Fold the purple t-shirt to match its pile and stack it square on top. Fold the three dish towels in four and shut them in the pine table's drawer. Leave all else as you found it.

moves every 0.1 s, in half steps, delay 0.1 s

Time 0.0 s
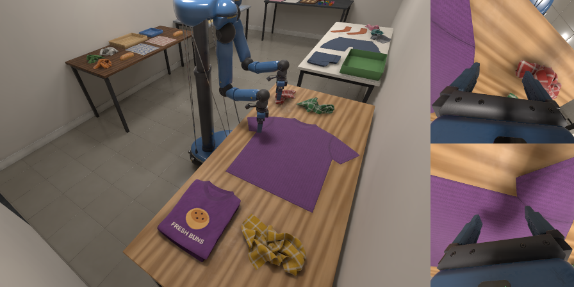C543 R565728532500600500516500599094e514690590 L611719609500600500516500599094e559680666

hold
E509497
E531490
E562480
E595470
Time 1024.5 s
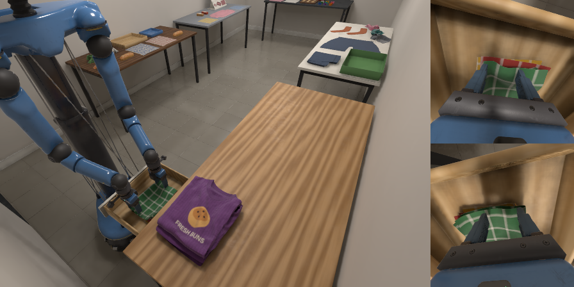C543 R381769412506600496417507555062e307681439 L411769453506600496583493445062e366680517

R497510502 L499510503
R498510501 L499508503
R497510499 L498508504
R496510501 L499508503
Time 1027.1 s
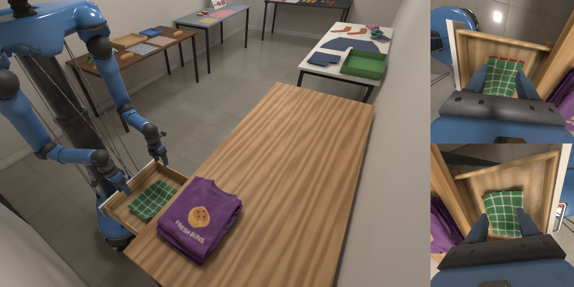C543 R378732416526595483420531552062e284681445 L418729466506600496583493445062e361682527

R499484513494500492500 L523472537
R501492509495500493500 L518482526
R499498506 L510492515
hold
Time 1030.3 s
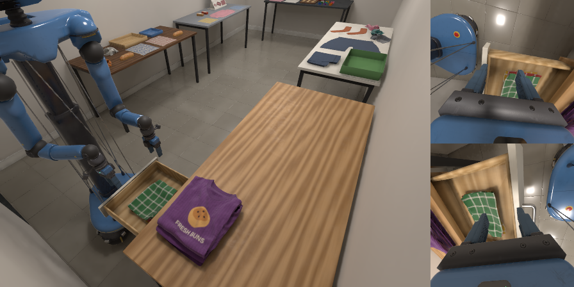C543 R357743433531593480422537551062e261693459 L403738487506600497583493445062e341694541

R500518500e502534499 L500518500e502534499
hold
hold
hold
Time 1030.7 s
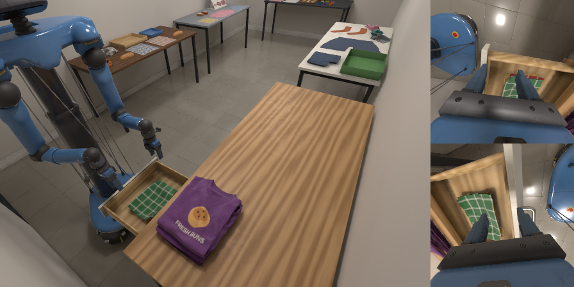C543 R357747433531593480422537551062e261700459 L402742487506600496583493445062e341701541

L498502501
hold
R496500508499500498494
R489500522497500495500
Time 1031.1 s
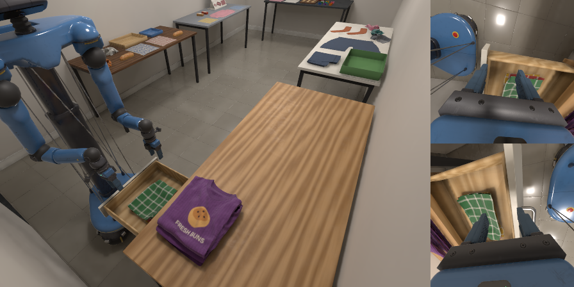C543 R357747433531593480422537551062e261700459 L402742487506600497583493445062e341701541

R481500540495500493484
R478498554493500490500
R481504561494500487477
R487512562494500487500
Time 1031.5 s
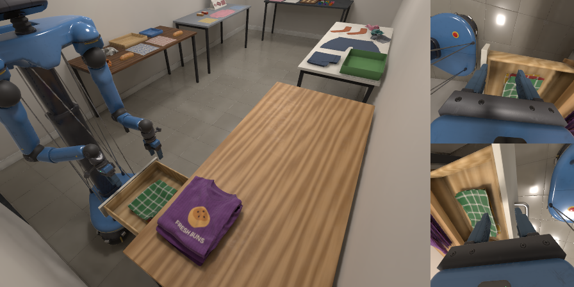C543 R353747443537590475425545549040e251697455 L402743487506600497583493445062e341701541

R496524561492500488493
R501538558492500488500
R505548550494498487500
R507554539494498487500
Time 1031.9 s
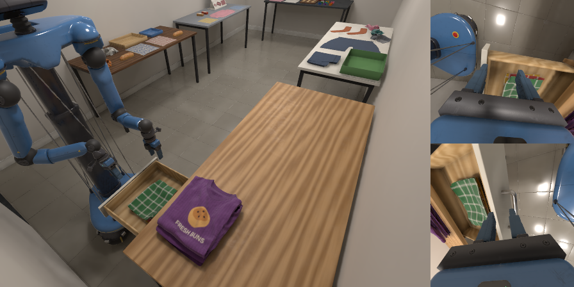C543 R352753454544585470429553547031e250697449 L402743487506600497583493445062e341701541

R505550525493500490497
R503540515495500493500
R502526506498500497500
hold
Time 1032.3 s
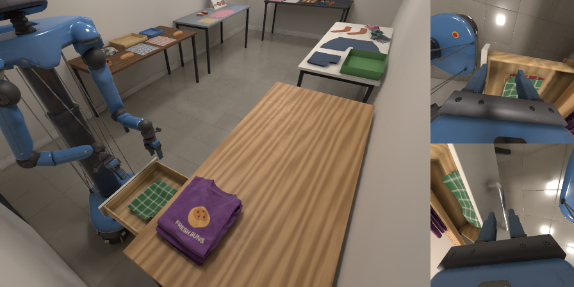C543 R354764461551579466434561543028e255698446 L402743487506600497583493445062e341701541

hold
hold
hold
R503506498
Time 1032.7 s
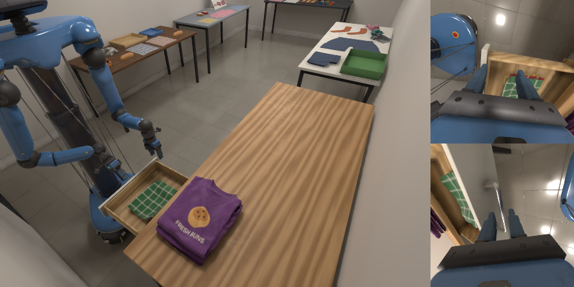C543 R354765461551579466434561543028e255698446 L402743487506600497583493445062e341701541

R510516493
R516522491501500497500
R516526491
R512522492500500500500
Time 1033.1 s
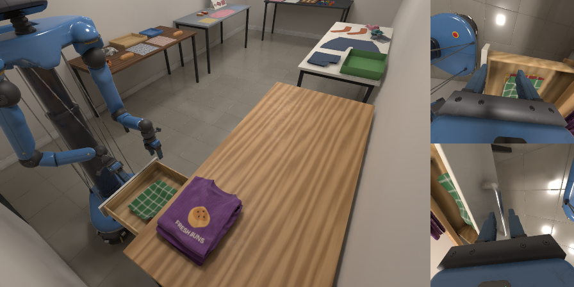C543 R356768459552579466435562543028e256698447 L402743487506600497583493445062e341701541

R508514494
R505508497
hold
hold
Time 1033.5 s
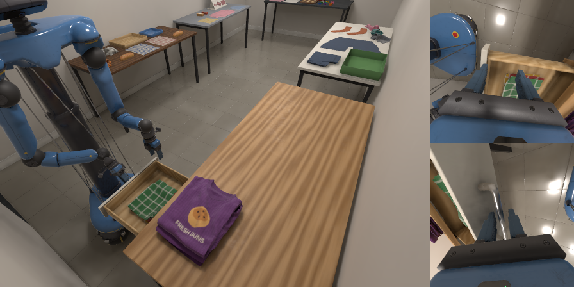C543 R358771458552579466434562543028e258699449 L402743487506600497583493445062e341701541

hold
R498498501500500500485
hold
R500500500
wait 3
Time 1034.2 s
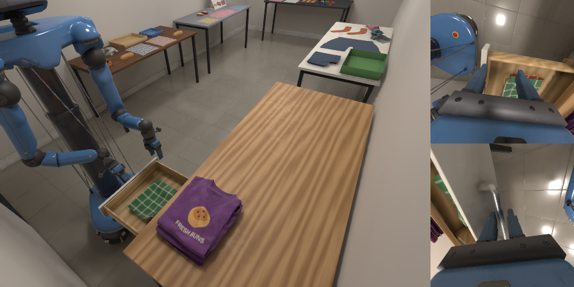C543 R358771458552578466434562543014e258699449 L402743487506600497583493445062e341701541

hold
R498502501500500500486
hold
hold
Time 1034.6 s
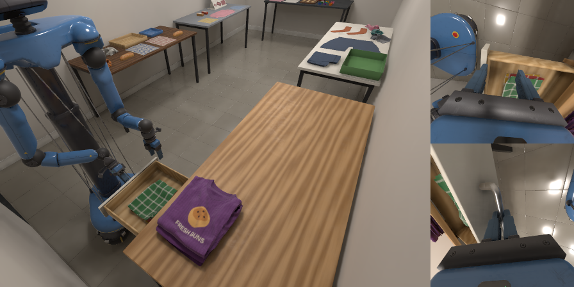C543 R358771458552578466435562543012e258699449 L402743487506600497583493445062e341701541

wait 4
R497502502
hold
hold
R507502495501500502500
R517502489
R531502479
R541502472
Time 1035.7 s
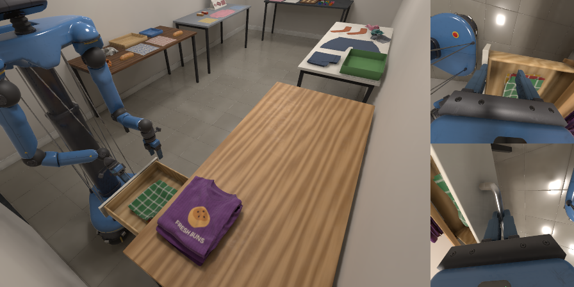C543 R360771457552579467434561543012e259699451 L402742487506600496583493445062e341701541

R546502468500502500500
R545502470
R545502470500502500500
R545502470
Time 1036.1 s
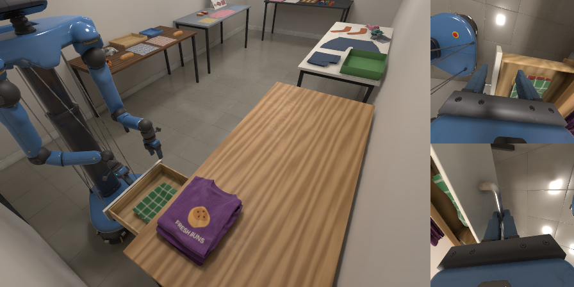C543 R367771452551579467434561543012e263700453 L402742487506600496583493445062e341701541

R545502470
R545502470
R546502468
R547502470
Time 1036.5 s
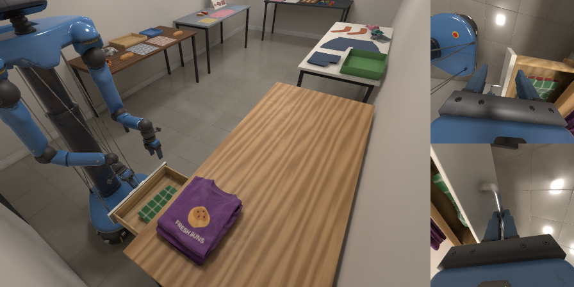C543 R376771446551580467433561544012e270701456 L402742487506600496583493445062e341701541

R546502471
R546502471
R546502471
R546504471
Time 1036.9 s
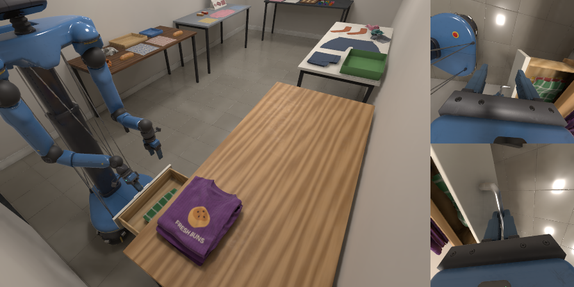C543 R384771441551580467433561544012e278701456 L402742487506600496583493445062e341701541

R547504470
R547504470
R546504471
R546504471
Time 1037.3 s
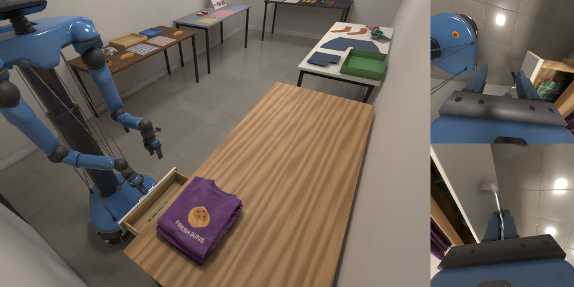C543 R393771435551579467434561544012e287700456 L402742487506600496583493445062e341701541

R546504471
R546504471
R546504471
R547504470
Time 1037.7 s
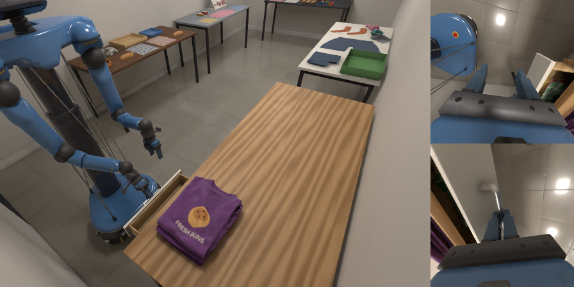C543 R401771429551579467434561543012e297698455 L402742487506600496583493445062e341701541

R547504470
R546504471
R545504474
R545504474
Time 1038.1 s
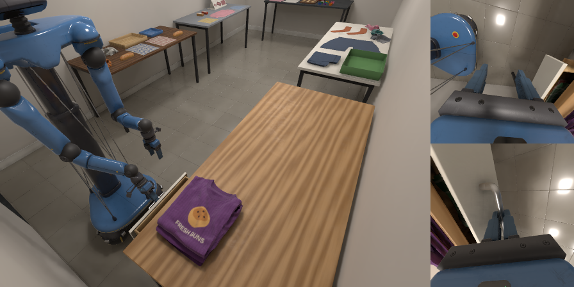C543 R410771423551579467434561543012e307695452 L402742487506600496583493445062e341701541

R537504480
R526504485
R518504490
hold
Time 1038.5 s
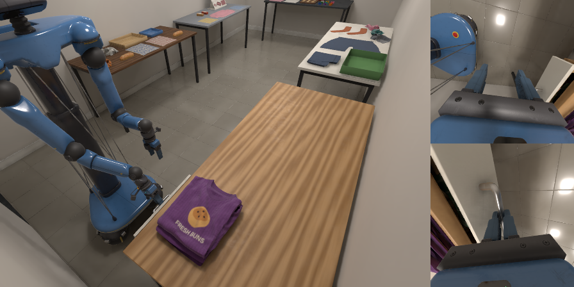C543 R417771419551579467434561543012e315691450 L402742487506600497583493445062e341701541

hold
hold
R511504498
R514504495
R514504493
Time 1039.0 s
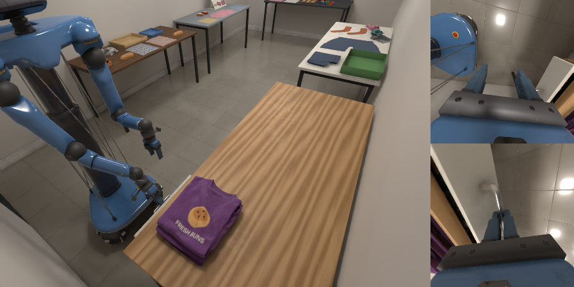C543 R417771418551579467434561543012e317691449 L402742487506600496583493445062e341701541

R516504491
R516504491
R516504491
R516504491
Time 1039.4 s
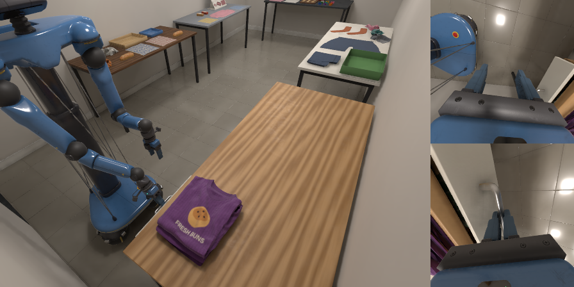C543 R419771417551579467434561543012e319690449 L402742487506600496583493445062e341701541

R516502491
R516502491
R518502490
R518502490
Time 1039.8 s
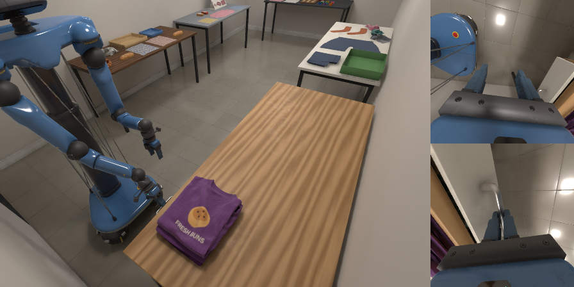C543 R421771416551579467434561543012e321688448 L402742487506600496583493445062e341701541

R516502491
R516502491
R516502491499500498500
R516502491
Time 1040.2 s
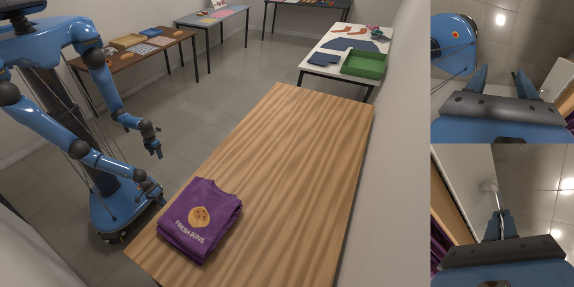C543 R423771415551579467434561543012e325686447 L402742487506600496583493445062e341701541

R516502491
R516502491
R516502491
R502502499500500500500
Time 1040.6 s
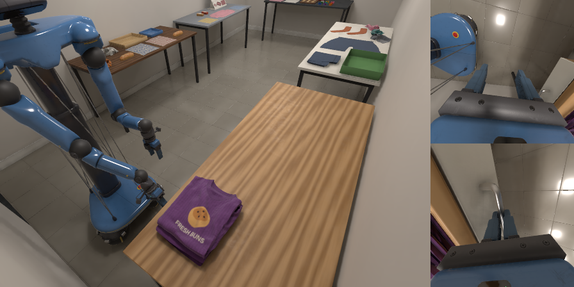C543 R425771414551579466434561543012e329683446 L402742487506600496583493445062e341701541

hold
R503502501
hold
hold
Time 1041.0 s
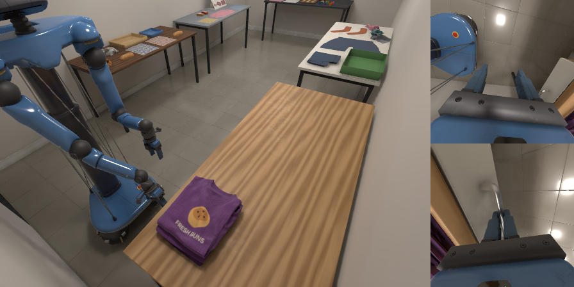C543 R425771414551579466434561543012e327684446 L403742487506600497583493445062e341701541

hold
R502502499
hold
hold
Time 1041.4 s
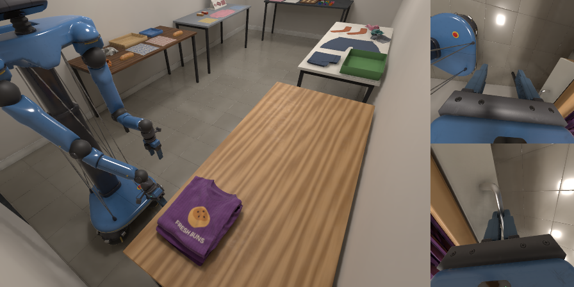C543 R425771414551579466434561543012e327684446 L402742487506600497583493445062e341701541

hold
hold
hold
hold
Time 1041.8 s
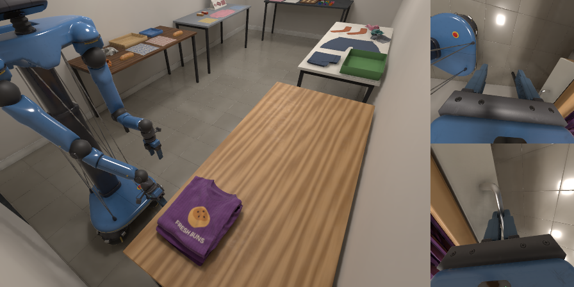C543 R425771414551579466434561543012e327684446 L402742487506600497583493445062e341701541

hold
R502502499500500500510
R502502499500500500508
hold
hold
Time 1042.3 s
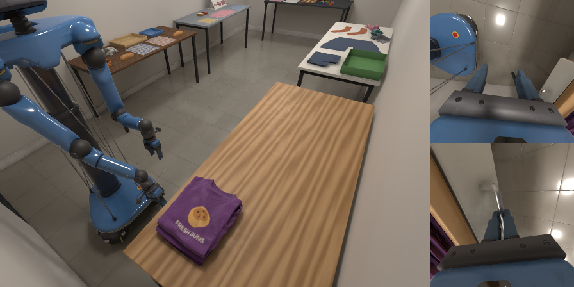C543 R425771414551579466434561543012e327684446 L402742487506600497583493445062e341701541

hold
R500498500
R498498501500500500508
hold
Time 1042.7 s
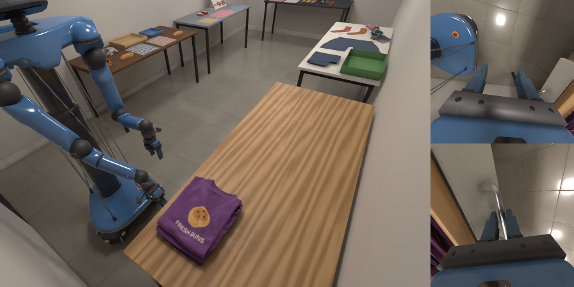C543 R425772413551579466434561543020e328684446 L403743487506600497583493445062e341701541

hold
hold
hold
hold
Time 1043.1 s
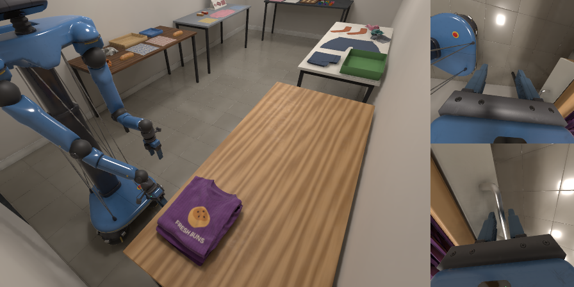C543 R425771413551579466434561543028e328684446 L402743487506600497583493445062e341701541

hold
hold
R492484506499500498500
R482468512499500498503 L498498501
R469460519
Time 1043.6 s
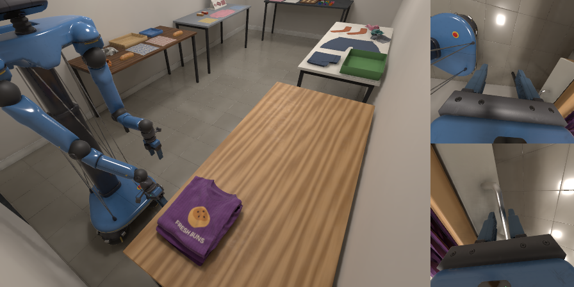C543 R423768415551579466434562543028e321688448 L402742487506600497583493445062e341701541

R460452523503500501513 L497498502499500498504
R447454522505500504500
R441458516505500507516 L500500500500500500507
R435464511506500508500
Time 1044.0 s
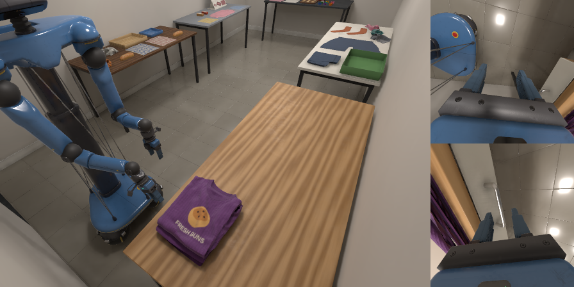C543 R414759419550580468433559544048e309694451 L402742487506600496583493445069e340701542

R431468506506500508509 L500500500500500500505
R430472504504502509500
R430472504505502511510 L499500498500500500506
R429474503507500510500
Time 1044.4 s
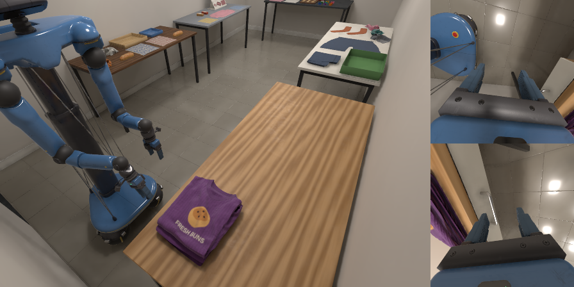C543 R399752421544585471429553547068e296699453 L402742487506600496583493445079e340701542

R429478503507500510509 L500498500500500500506
R430478500507500510500
R427480496507500510510 L500500500500500500506
R425482496506500508500
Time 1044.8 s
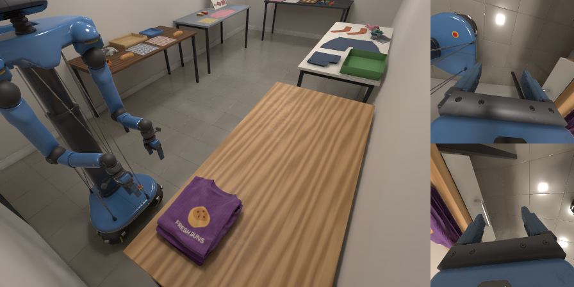C543 R383746421538589476426545549087e284700454 L402742487506600496583493445091e341701541

R426484495504502509504
R443488495504502509500
R463494496503500505500
R481498496502500503500
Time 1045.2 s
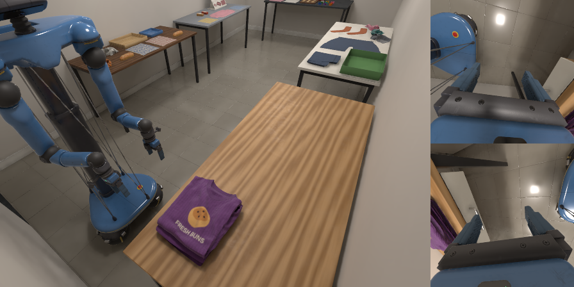C543 R369743420533592479423539551094e275701457 L402742487506600496583493445092e341701541

hold
hold
hold
hold
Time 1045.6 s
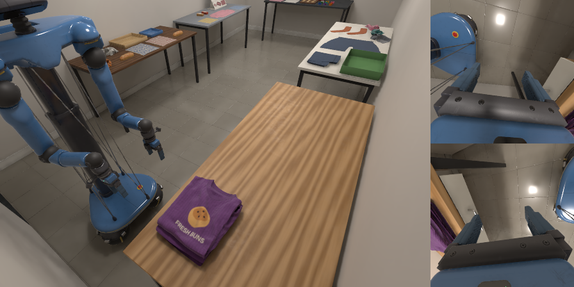C543 R367743420532593479423538551094e274701457 L402742487506600496583493445092e341701541

hold
hold
hold
hold
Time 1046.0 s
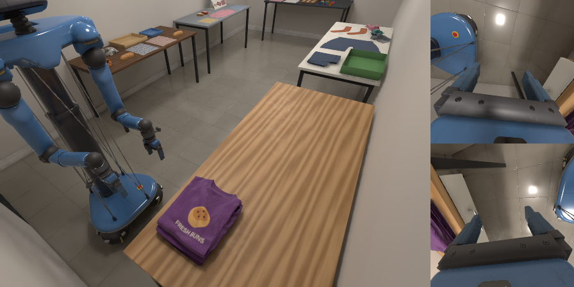C543 R367743420532593479423538551094e274701457 L402742487506600496583493445092e341701541

hold
hold
hold
hold
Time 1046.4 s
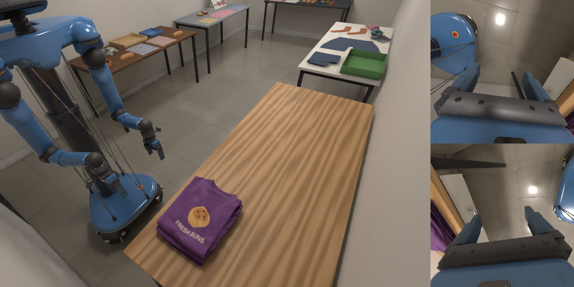C543 R367743420532593479423538551094e274701457 L402742487506600496583493445092e341701541

done
